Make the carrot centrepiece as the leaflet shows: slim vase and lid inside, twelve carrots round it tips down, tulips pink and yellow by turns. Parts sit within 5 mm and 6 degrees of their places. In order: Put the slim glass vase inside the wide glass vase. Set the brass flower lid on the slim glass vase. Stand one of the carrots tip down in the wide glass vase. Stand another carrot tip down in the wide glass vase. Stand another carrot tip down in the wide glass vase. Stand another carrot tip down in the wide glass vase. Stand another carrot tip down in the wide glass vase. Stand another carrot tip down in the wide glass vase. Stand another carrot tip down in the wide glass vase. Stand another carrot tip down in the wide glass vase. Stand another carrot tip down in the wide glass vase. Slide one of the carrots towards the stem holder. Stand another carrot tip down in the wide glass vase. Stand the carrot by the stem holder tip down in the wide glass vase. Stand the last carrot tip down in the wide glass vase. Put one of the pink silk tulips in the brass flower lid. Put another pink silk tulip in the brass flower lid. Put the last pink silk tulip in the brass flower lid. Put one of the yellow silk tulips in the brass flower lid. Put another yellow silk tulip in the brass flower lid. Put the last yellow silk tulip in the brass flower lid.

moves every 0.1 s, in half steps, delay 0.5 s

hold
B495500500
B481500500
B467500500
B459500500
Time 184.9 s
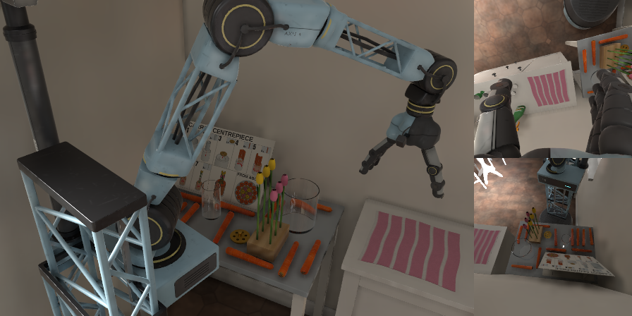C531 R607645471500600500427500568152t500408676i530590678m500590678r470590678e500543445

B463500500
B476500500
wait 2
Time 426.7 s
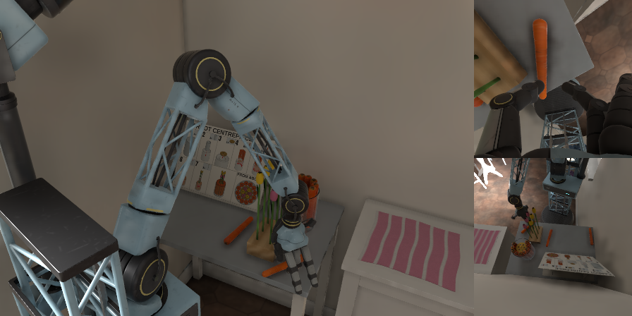C531 R546751501498600504546505411032t500471676i530622659m500527678r470622659e479587493

R500500520500500498500
hold
hold
R502500500
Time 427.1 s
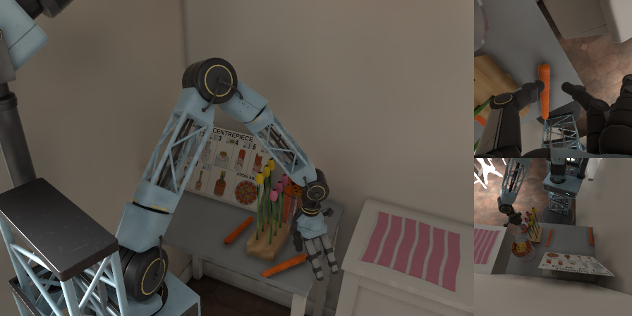C531 R561751514499600500546501411033t500471676i530624657m500527678r470625657e483596504

R502504500t500498500m500502501
R500520502500498500500
R503538504500496500500
R501546506500496500500
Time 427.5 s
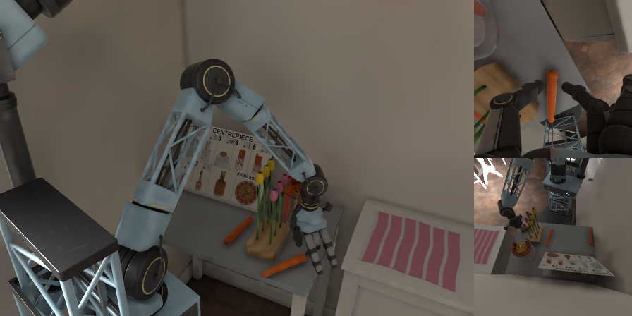C531 R561751518500600500546500411033t500471676i530625657m500527678r470625657e482598508

R501544504
R500534500
R500524500
R500512500
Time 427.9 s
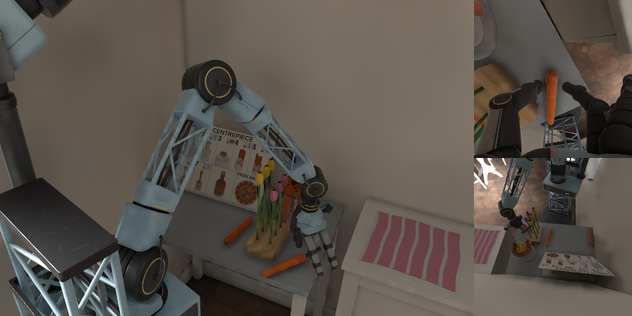C531 R562753518500600500546500411035t500470676i530625657m500528678r470625657e483599508

hold
hold
R500506500t500504500m500496500
R500504500500498500500t500505500m500495500
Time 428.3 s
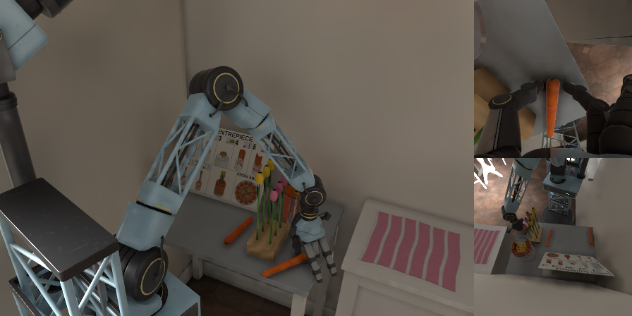C531 R562762519500600500548500412036t500470676i530625657m500529678r470625657e487604511

hold
R500504500t500505500m500495500
Rt500505500m500495500
Rt500505500m500495500
Rt500506500m500495500
Rt500502499m500498499
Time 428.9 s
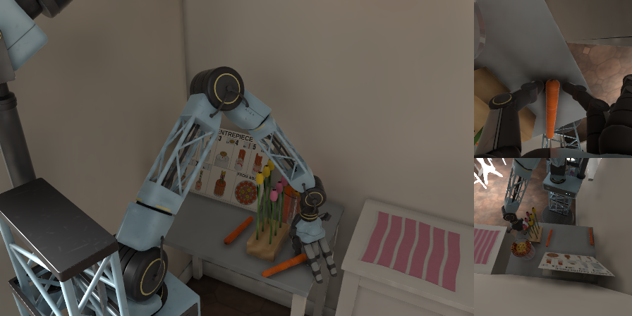C531 R562762519500600500548500412033t500471676i530625657m500527678r470625657e488604511

Rt500504498i500498502m500494497r500498501
Rt500507497i500493506m500489496r500494505
Rt500509497m500487496r500493506
Ri500492506r500492506
